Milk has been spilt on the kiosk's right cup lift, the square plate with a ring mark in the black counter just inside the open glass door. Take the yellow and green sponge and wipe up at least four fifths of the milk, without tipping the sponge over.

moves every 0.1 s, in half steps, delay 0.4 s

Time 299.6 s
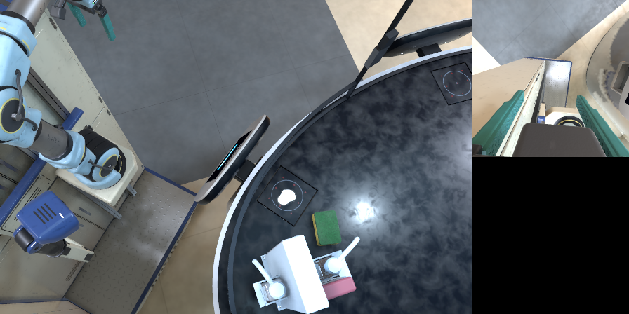C571 R421721409500600499588500453080e400659322

hold
R511500494500504500500
R526504488500510500500
R547508480500518500500
R564510473500524500500
R577512468500528500500
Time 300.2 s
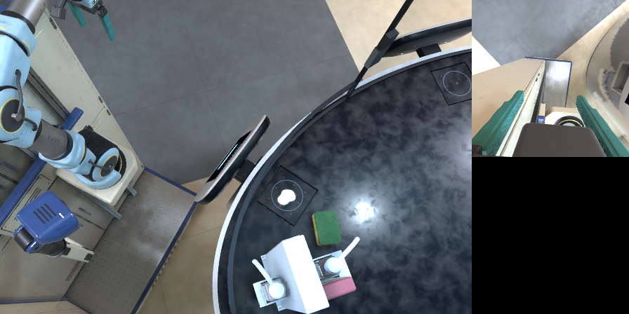C571 R421721409500600499588499452080e399659322

R586512464500532500500
R592514461500536500500
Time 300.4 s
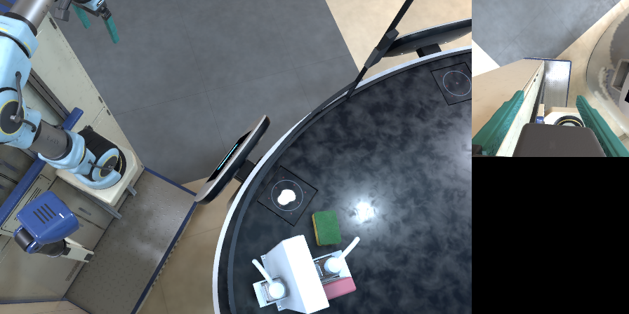C571 R426722407500600499585500447080e399659321

R589514457500536500500
R587516456500536500500
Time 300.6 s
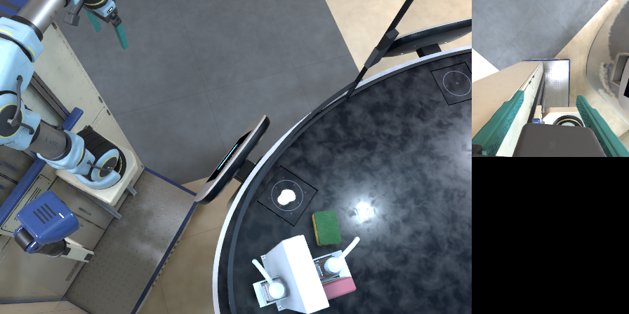C571 R434723404500600499579500439080e398660321

R586514454500536498500
R586514450500534498500
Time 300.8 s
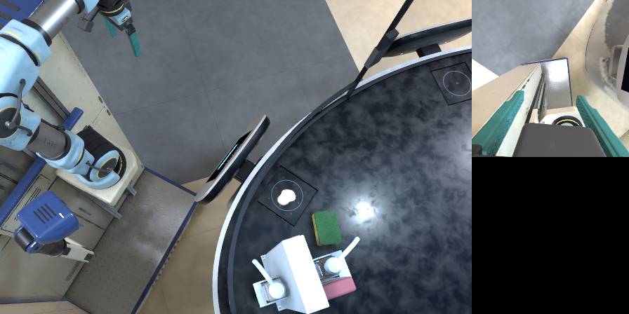C571 R444725399499600499570500429080e398659322

R583514448502534498500
R581514447501536496500
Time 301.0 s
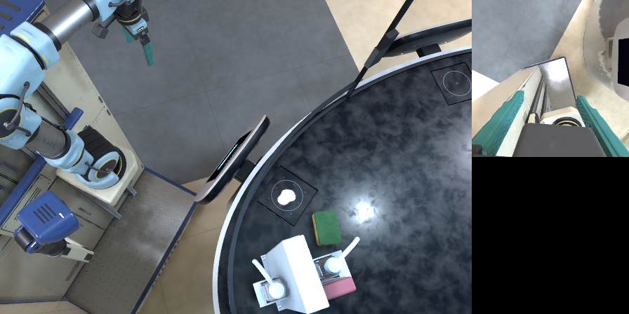C571 R453726395499600500560501420080e399659323

R580514443501536496500
R580512441501534496500
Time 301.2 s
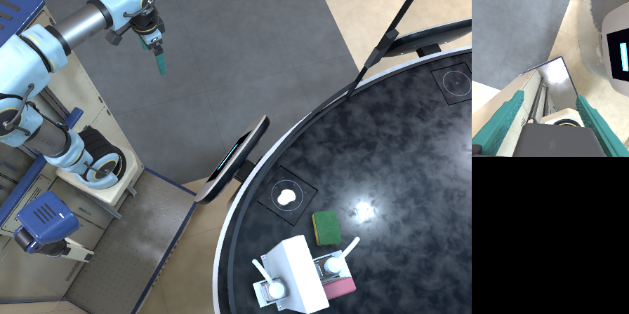C571 R462728389499600500549500413080e400659325

R577512439499534496500
R577512439499536494500
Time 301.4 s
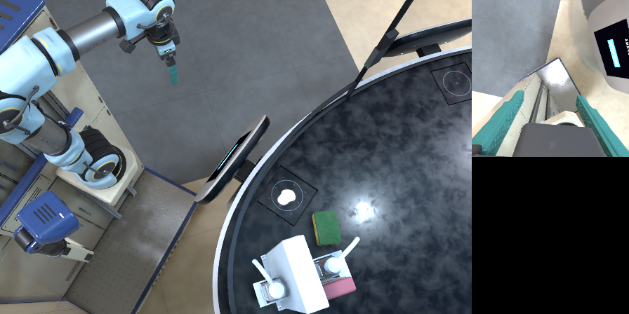C571 R471730384500600501537501407080e401659327

R577514437499536494500
R576512435501534494500
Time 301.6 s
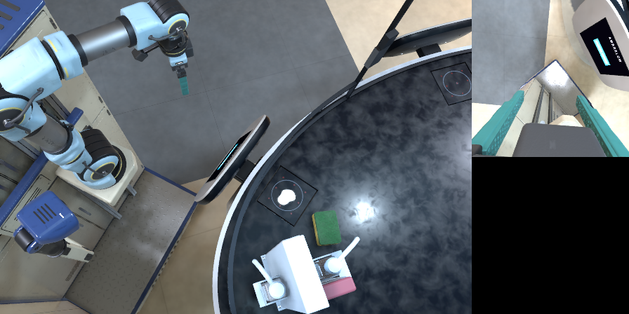C571 R479731377501600501525501403080e403658328

R576512435501534494500
R575512436499536496500
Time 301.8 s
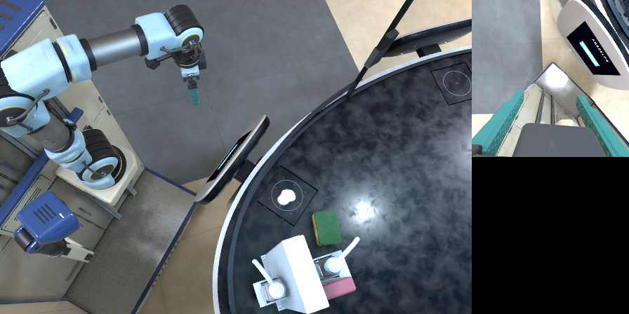C571 R487733371503600500512500401080e405658330

R576514435497536496500
R576514435497536496500
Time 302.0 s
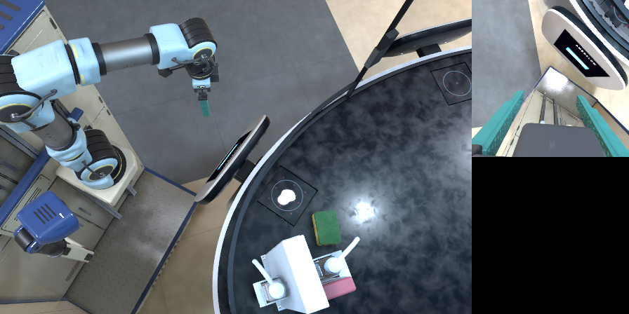C571 R496734364505600500499500400080e409658332

R575514438499534496500
R575516438499534496500
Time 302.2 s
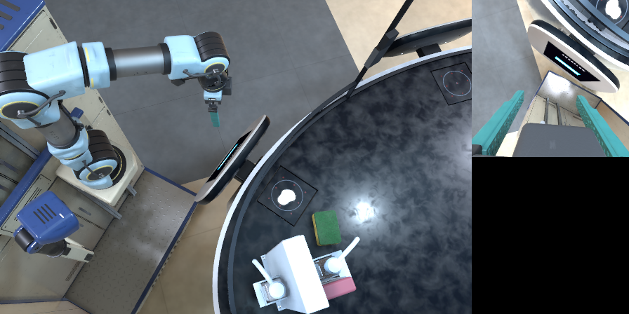C571 R504736357506600500486500401080e414657335

R575516438499536496500
R575518438500536498500
